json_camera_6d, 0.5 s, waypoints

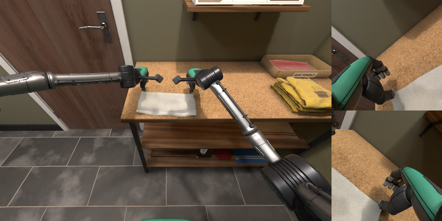R 116 -116 657, -2 42 91, -6 -91 41, 35, tips 15 21 124, 21 72 125, 4 72 125, -12 72 121, -28 75 109. L -100 -126 663, 2 40 92, -7 91 -40, 35, tips 15 -22 124, 21 -72 125, 4 -72 125, -12 -73 121, -27 -74 109. Base. Head 0 38. Camera 1257, 0 -68 -74
{"right": {"position": [0.116, -0.116, 0.657], "rotation": [-0.998, 0.047, -0.040, -0.059, -0.909, 0.414], "gripper": 0.035, "thumb": [0.015, 0.021, 0.124], "index": [0.021, 0.072, 0.125], "middle": [0.004, 0.072, 0.125], "ring": [-0.012, 0.072, 0.121], "little": [-0.028, 0.075, 0.109]}, "left": {"position": [-0.100, -0.126, 0.663], "rotation": [0.997, 0.054, -0.047, -0.069, 0.915, -0.398], "gripper": 0.035, "thumb": [0.015, -0.022, 0.124], "index": [0.021, -0.072, 0.125], "middle": [0.004, -0.072, 0.125], "ring": [-0.012, -0.073, 0.121], "little": [-0.027, -0.074, 0.109]}, "base": [0.000, 0.000, 0.000], "head": [0.000, 0.661]}

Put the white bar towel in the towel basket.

{"right": {"position": [0.116, -0.099, 0.589], "rotation": [-0.998, 0.047, -0.039, -0.059, -0.911, 0.409], "gripper": 0.036, "thumb": [0.015, 0.021, 0.124], "index": [0.021, 0.072, 0.126], "middle": [0.004, 0.072, 0.125], "ring": [-0.012, 0.071, 0.121], "little": [-0.028, 0.074, 0.109]}, "left": {"position": [-0.100, -0.108, 0.596], "rotation": [0.997, 0.054, -0.047, -0.069, 0.916, -0.396], "gripper": 0.035, "thumb": [0.015, -0.021, 0.124], "index": [0.021, -0.071, 0.125], "middle": [0.004, -0.072, 0.125], "ring": [-0.013, -0.072, 0.122], "little": [-0.027, -0.074, 0.109]}, "base": [0.000, 0.000, 0.000], "head": [-0.001, 0.661]}
